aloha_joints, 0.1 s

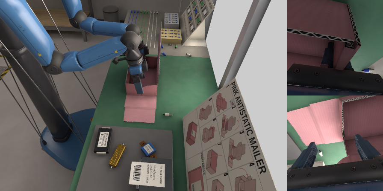R joints -10 8 104 -2 -101 9, 510 -143 110, 19 0 -98, -2 100 0, 94. L joints -16 4 91 -5 -77 17, 516 114 21, 33 0 -95, -2 100 -1, 13. Torso joints 816. Base. Camera 569 -814 731, -5 69 -72, 100 8 1
[-0.272, 0.062, 1.595, -0.090, -1.338, 0.295, 0.14, -0.183, 0.141, 1.807, -0.035, -1.763, 0.151, 1.00, 0.816, 0.000, 0.000, 0.000]

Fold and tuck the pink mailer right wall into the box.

[-0.271, 0.054, 1.567, -0.092, -1.292, 0.299, 0.04, -0.050, 0.187, 1.723, 0.004, -1.817, 0.031, 1.00, 0.815, 0.000, 0.000, 0.000]
